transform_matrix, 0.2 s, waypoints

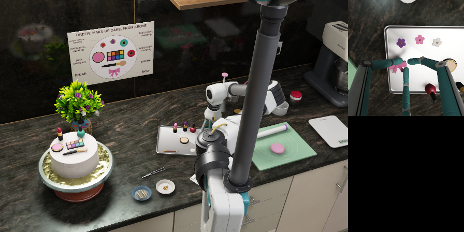R -82 -756 977, 0 0 -100, 83 -56 0, 15, tips 0 -15 199, 9 5 198, -13 8 199. Base. Camera 244 844 2395, -7 -78 -62, -100 5 5
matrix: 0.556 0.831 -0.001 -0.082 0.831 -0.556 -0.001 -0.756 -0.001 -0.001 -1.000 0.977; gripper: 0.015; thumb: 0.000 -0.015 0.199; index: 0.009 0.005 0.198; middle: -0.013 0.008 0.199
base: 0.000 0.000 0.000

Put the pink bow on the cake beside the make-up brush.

matrix: 0.377 0.926 0.001 -0.068 0.926 -0.377 0.001 -0.749 0.002 0.000 -1.000 0.984; gripper: 0.001; thumb: 0.000 -0.013 0.198; middle: -0.010 0.004 0.198
